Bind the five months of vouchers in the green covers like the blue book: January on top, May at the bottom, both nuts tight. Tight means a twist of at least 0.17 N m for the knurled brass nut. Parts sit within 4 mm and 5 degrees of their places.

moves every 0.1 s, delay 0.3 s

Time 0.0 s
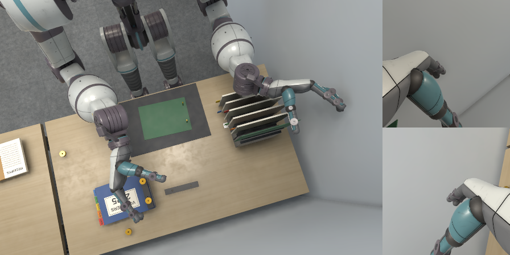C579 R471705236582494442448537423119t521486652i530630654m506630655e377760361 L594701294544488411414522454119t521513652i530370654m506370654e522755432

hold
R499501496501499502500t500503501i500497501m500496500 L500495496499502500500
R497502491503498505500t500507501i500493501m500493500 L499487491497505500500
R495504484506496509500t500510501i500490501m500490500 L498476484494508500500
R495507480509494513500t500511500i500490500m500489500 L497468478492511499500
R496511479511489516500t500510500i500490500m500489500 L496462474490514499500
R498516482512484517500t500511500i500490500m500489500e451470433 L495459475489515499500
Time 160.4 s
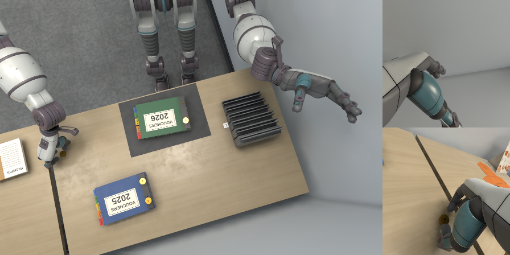C579 R362797276498600498446497416020t524530633i526586635m509555592e322706394 L584668292493444417400498510119t521514652i530370654m506370654e552759432

hold
Ri499500500
Rt500501500i500499500
Rt500505500i500495500
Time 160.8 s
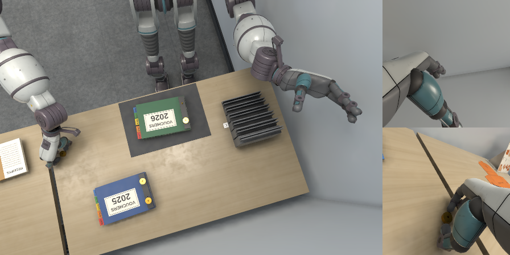C579 R362800276498600498446497416020t524530633i525586635m509555592e323707394 L585668292493444417400498510119t521514652i530370654m506370654e552759432

hold
Ri500496500
Ri500496500
Ri501496500
Rt500502501i501496501
Rt500503501i500496501
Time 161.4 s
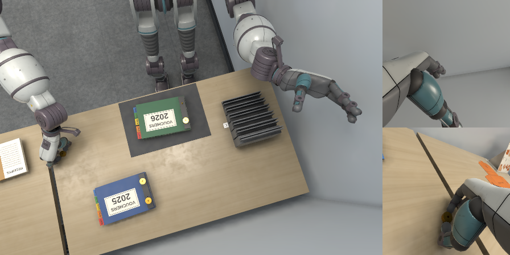C579 R362800276498600498446497416013t524535633i526581635m509555592e323707394 L585668292493444417400498510119t521514652i530370654m506370654e552759432

Rt500503500i500501500
R500501500t500500499i500499499
Rt500502498i500497498m500500497
Rt501503498i501494498m500499496
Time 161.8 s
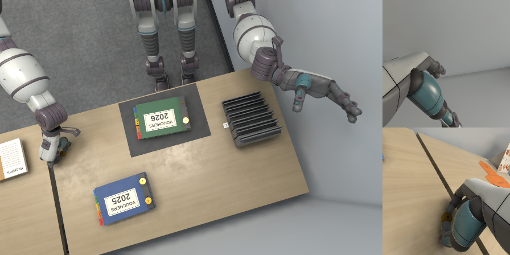C579 R362800276498600498446497416009t524536634i527577635m509555592e322707394 L585668292493444417400498510119t521514652i530370654m506370654e552759432

hold
Rt501505499i501495499m500500496
Rt500505499m500500496
Rm500500496
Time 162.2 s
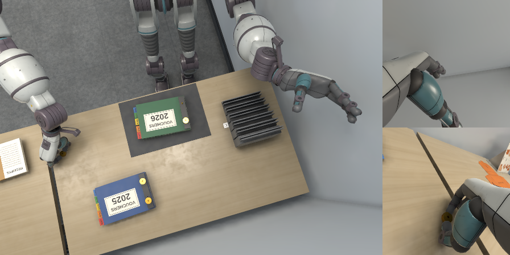C579 R362800276498600498446497416008t524537632i527576634m509554589e323707394 L584668292493444417400498510119t521514652i530370654m506370654e552759432

Rt500506498i501495498m500500496
R500500500
R500495500m500500496
R502489501
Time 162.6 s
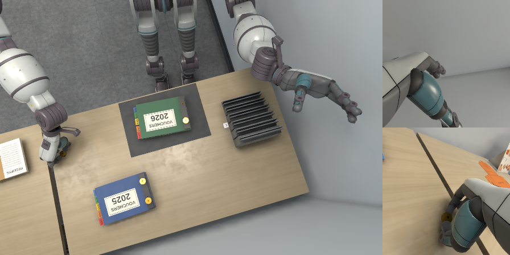C579 R362800276498600498446497416008t524537633i527576635m509554585e323707394 L585668292493444417400498510119t521514652i530370654m506370654e552759432

R507484503499498500500m500501497
R513483506499496500500
R523478510498493499500
R533474514497491499500
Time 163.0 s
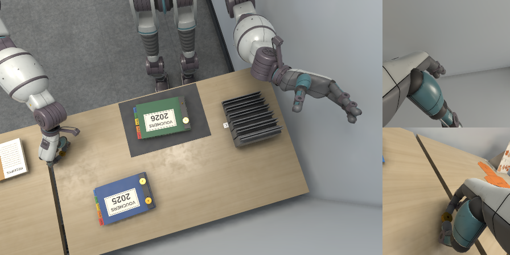C579 R363797276498600498446497416007t524537633i527576635m509554580e322706394 L584668292493444417400498510119t521514652i530370654m506370654e552759432

R541476519496487500500e492488505
R545480520495484501500e494491505
R545489520494482502500e497496506
R543495519493482502500e500501507
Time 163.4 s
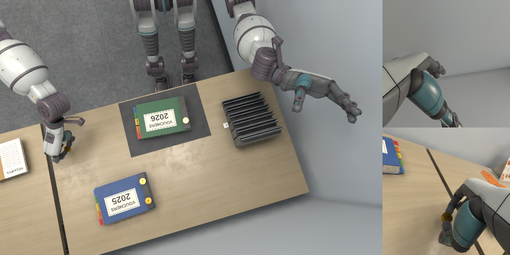C579 R376786281498600493459493409008t524537633i527576635m509555579e318701397 L584668292493444417400498510119t521514652i530370654m506370654e552759432

R541500519494481503500e501504507
R540501519494481503500e502506506
R540501518494482503500e503507506
R541501518494482503500e503507504
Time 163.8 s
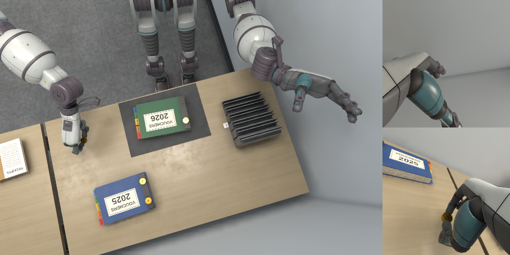C579 R392783288497599484480484403008t524537633i527576635m509555579e318700399 L585668292493444417400498510119t521514652i530370654m506370654e552759432

R541499518494481503500
R541503519496481503500
R541500518497480502500
R541500517498480502500
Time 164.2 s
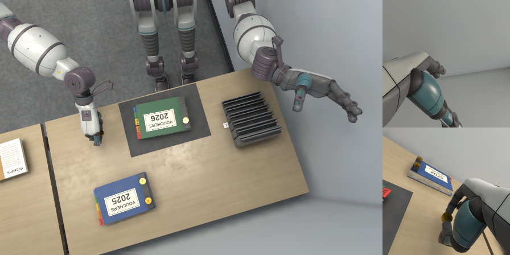C579 R411784296497597475511475404008t524537633i527576635m509555579e319704401 L585668292493444417400498510119t521514652i530370654m506370654e552759432

R541501517500480503500
R542501517501481503500e506504482
R541500517502481503500
R540500516504480503500
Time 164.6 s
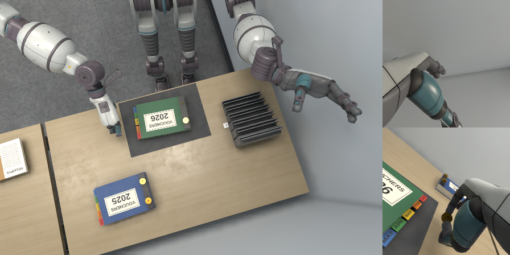C579 R426784302500596471535473410008t524537633i527576635m509555579e321707400 L584668292493444417400498510119t521514652i530370654m506370654e552759432

R540501516506480503500
R540500515507481504500
R540501515507481504500
R540501515507481504500
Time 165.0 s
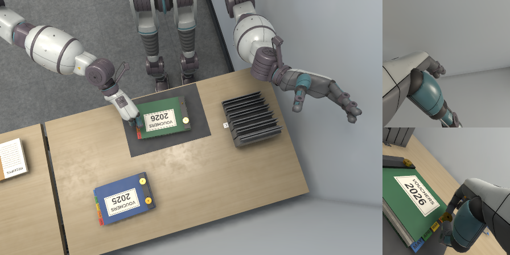C579 R443784309502597474560478423008t524537633i527576635m509555579e324709392 L584668292493444417400498510119t521514652i530370654m506370654e552759432

R542501516508482503500
R543500517508482503500
R547500518508481502500e529509458
R549500518507481502500e533510458
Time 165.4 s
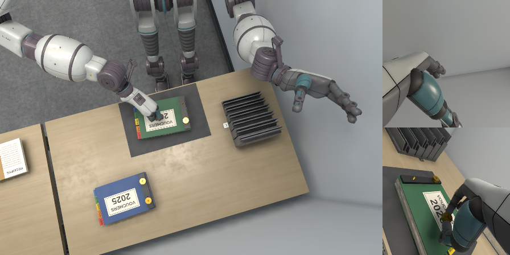C579 R460785316502599483579488440008t524537633i527576635m509555579e330712379 L584668292493444417400498509119t521514652i530370654m506370654e552759432

R547500517507483501500e534511463
R542500515506486500500e532510471
R531501513505491499500e525508479
R521500509503494499500e517505487
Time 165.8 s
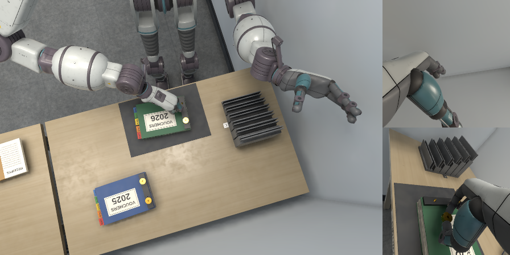C579 R479785323502600493592496462008t524537633i527576635m509555579e342716363 L584668292493444417400498509119t521514652i530370654m506370654e552759432

R510500505
Rt501505499m500501499
hold
hold
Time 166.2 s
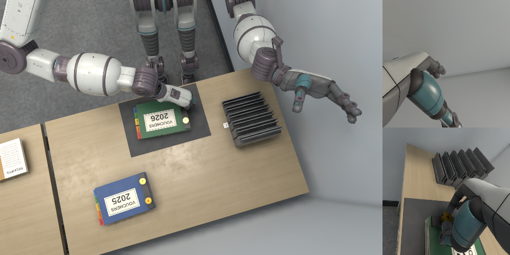C579 R492785328503600499596497474008t524537633i527576635m509555579e353720353 L585668292493444418400498510119t521514652i530370654m506370654e552759432

R499502497
R497505496
R497505497
R499504499
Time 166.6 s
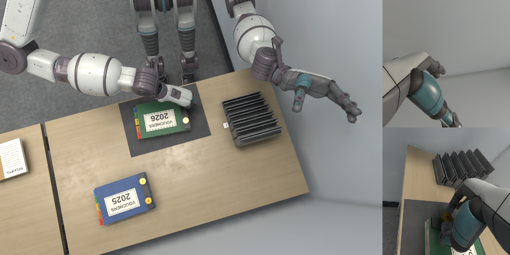C579 R491785328503600499596497474008t524537633i527576635m509556578e353720353 L584668292493444417400498510119t521514652i530370654m506370654e552759432

R500503500
R500504500
R500503500
R500503501
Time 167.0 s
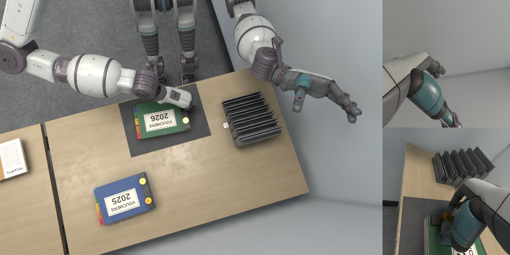C579 R491787327503600499596497474008t524537633i527576635m509556578e353720354 L584668292493444417400498510119t521514652i530370654m506370654e552759432

hold
R500501500
hold
hold
